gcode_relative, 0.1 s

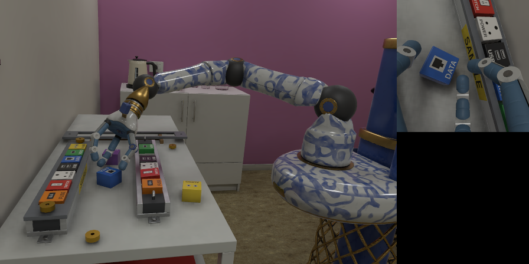R 700 -36 918, 49 58 -65, 77 -64 1, 48, tips 0 -65 147, 13 8 147, -13 8 147. Base. Camera 679 726 1214, -28 -92 -28, -96 27 6

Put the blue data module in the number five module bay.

G91 G1 X0.7 Y0.0 Z-6.4
